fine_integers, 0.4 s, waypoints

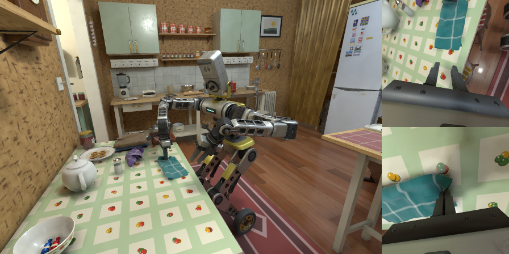R 472 52 764, 1 5 -100, -14 -99 -5, 2. L 430 340 870, 41 -44 -80, -86 9 -50, 29. Base. Camera 796 983 1268, -45 -84 -31, -87 48 -4
47163,5182,76356,-30857,2148,-84,219,42988,34017,87040,-18379,22831,-9786,2909,0,0,0

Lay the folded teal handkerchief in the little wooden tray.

46926,4813,78305,-30449,2186,-73,0,43007,33994,87029,-18384,22831,-9792,2909,0,-6,1
